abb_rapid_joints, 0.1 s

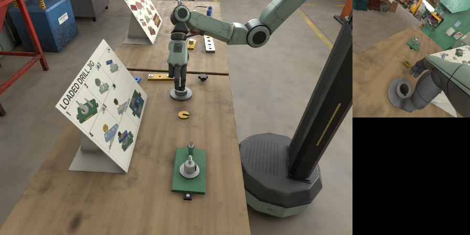R joints -21 31 78 37 -100 -71, 574 324 77, 0 0 -100, -21 98 0, 83, tips 20 5 149, 31 107 150, 8 107 150, -13 48 80. Torso joints 702. Base. Camera 312 1201 649, 23 -72 -65, -95 -31 0
MoveAbsJ [-21.1,31.2,78.2,37.2,-100.2,-70.8], vmax, fine, tool0;
g_MoveTo 83.4;
Set_thumb [19.7,4.9,148.8];
Set_index [30.6,107.3,150.1];
Set_middle [8.2,107.5,149.9];
Set_ring [-13.0,48.3,79.7];
Set_torso [702.3];
Set_base [0.0,0.0,0.0];

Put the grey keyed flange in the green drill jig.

MoveAbsJ [-21.2,30.9,77.5,37.0,-99.2,-71.3], vmax, fine, tool0;
g_MoveTo 80.5;
Set_thumb [19.7,6.9,148.8];
Set_index [30.6,105.3,150.1];
Set_middle [8.2,104.5,149.8];
Set_ring [-13.2,48.3,80.0];
